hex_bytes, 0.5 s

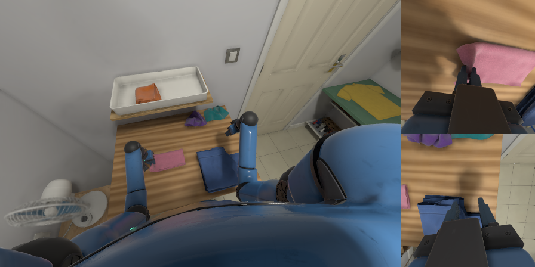R 189 685 456, -14 94 31, 91 0 42, 47. L -313 829 317, 14 99 4, 95 -15 26, 11. Base. Camera 1629, 0 84 55, 100 0 0

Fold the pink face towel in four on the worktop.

8008008008008008008117F791469293F86180AFA0800800800
